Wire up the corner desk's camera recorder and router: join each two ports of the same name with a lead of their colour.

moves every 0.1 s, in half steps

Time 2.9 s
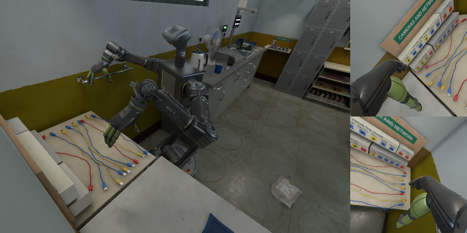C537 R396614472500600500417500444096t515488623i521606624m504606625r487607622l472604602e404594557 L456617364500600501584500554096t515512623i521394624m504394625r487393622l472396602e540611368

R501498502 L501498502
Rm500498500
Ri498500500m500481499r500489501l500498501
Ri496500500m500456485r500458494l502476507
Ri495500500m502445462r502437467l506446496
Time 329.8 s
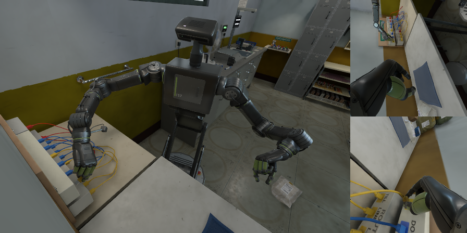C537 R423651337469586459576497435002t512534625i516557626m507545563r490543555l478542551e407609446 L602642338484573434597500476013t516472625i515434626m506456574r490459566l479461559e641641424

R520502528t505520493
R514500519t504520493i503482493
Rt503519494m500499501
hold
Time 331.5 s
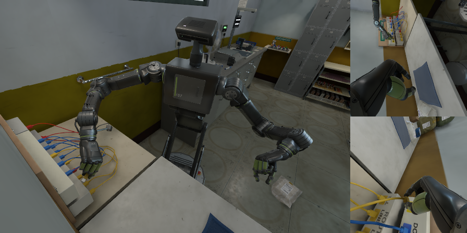C537 R425651340466583456576497435000t508536624i521557627m507545563r490543555l478542551e406610449 L602642338484573434597500476013t516472625i515434626m506456574r490459566l479461559e641642424

R495500497489498511500t508517494
R495500497489498511500
R495500495490500509500
R489500491491500507500
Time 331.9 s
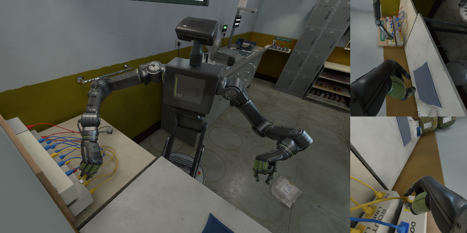C537 R424652339460576449577497436000t509536624i521557627m507545563r490543555l478542551e406611451 L602642338484573434597500476013t516472625i515434626m506456574r490459566l479461559e641642424

R491498490
R495498495t509517494
R500496500498500501500
hold
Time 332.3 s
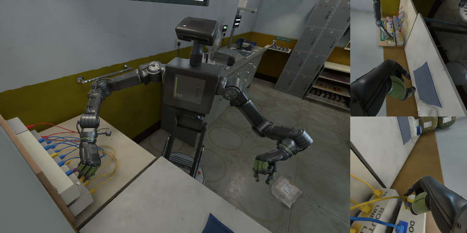C537 R422652337459574447577497437001t510535624i521557627m507545563r490543555l478542551e406611450 L602642338484573434597500476013t516472625i515434626m506456574r490459566l479461559e641641424

hold
R499498502
hold
R498500501t509518494
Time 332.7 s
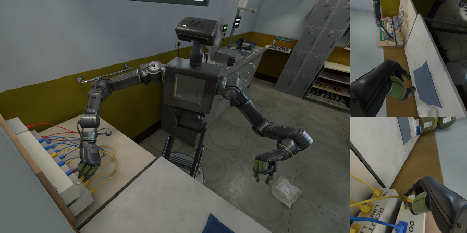C537 R422652337459574447577497437001t510535624i521557627m507545563r490543555l478542551e406611450 L602642338484573434597500476013t516472625i515434626m506456574r490459566l479461559e641642424

R495500497
R495498495
R495496495
R495498495
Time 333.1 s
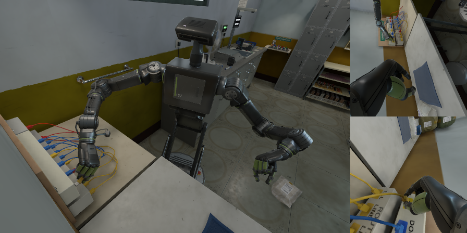C537 R421652336459574447577497437002t512535624i521558627m507545563r490543555l478542551e406611449 L602642338484573434597500476013t516472625i515434626m506456574r490459566l479461559e641641424

R495498495
R497498497
hold
hold
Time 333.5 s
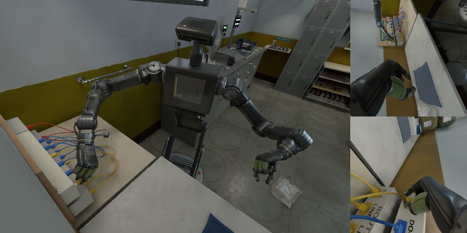C537 R421652335459574447577497437002t513535624i521558627m507545563r490543555l478542551e407611449 L602642338484573434597500476013t516472625i515434626m506456574r490459566l479461559e641642424

R499498504e498492499
R500498506
R500500506
R497500505
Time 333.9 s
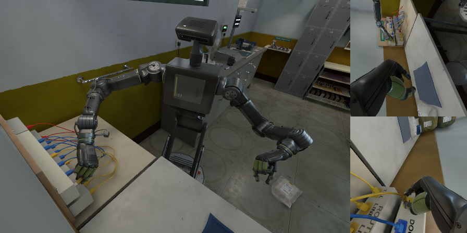C537 R421652335459574447577497437002t513535624i521558627m507545563r490543555l478542551e406610449 L602642338484573434597500476013t516472625i515434626m506456574r490459566l479461559e641642424

R497500505
hold
R498498501
R498496499
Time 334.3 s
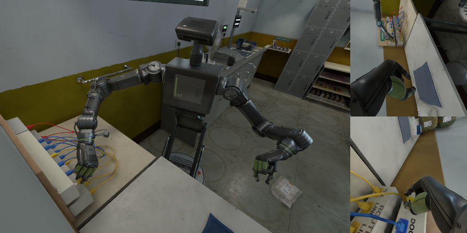C537 R420652335459574447577497437002t513535624i521558627m507545563r490543555l478542551e406610449 L602642338484573434597500476013t516472625i515434626m506456574r490459566l479461559e641642424

R498496499t507518494i498480492
hold
Rt508520493i502479491
Rt507524491i505476490
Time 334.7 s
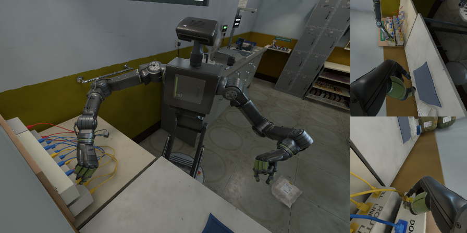C537 R421652335460574447578497437003t514534625i516558627m507545563r490543555l478542551e406610449 L602642338484573434597500476013t516472625i515434626m506456574r490459566l479461559e641642424

Rt506528489i505473488
Rt505525490i502475489
Rt505528489i505473488
Rt506531487i506470486
